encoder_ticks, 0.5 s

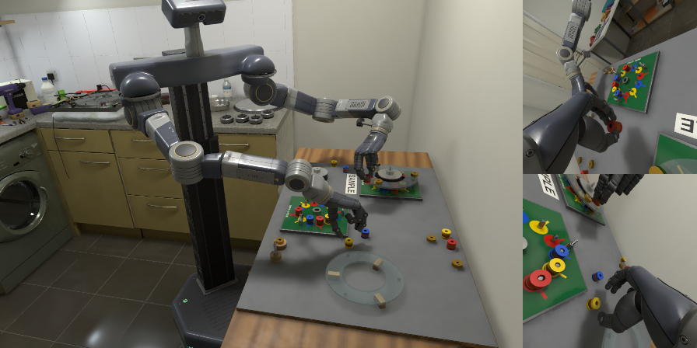R joints -11 75 -84 39 92 -38 -45, 608 200 70, 29 7 -95, 14 98 11, 44, tips 15 17 124, 24 76 126, 7 76 125, -10 40 66, -21 39 59. L joints 79 67 -70 75 106 -89 -95, 463 396 126, 29 -8 -95, -12 99 -11, 16, tips 15 -31 124, 24 -63 125, 6 -62 125, -10 -42 56, -22 -42 51. Torso joints 614. Base. Camera 1269 -397 707, -80 40 -45, 47 88 -6
1918,2905,1088,2489,3097,1620,1538,44,15,17,124,24,76,126,7,76,125,-10,40,66,-21,39,59,2950,2805,1252,2897,3255,1038,962,16,15,-31,124,24,-63,125,6,-62,125,-10,-42,56,-22,-42,51,614,0,0,2048

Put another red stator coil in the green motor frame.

1919,2906,1086,2493,3095,1621,1542,44,15,17,124,24,76,125,7,76,125,-10,40,65,-21,39,59,2796,2765,1190,2910,3256,999,842,2,15,-37,123,23,-59,125,7,-60,124,-10,-43,57,-21,-42,52,613,0,0,2048
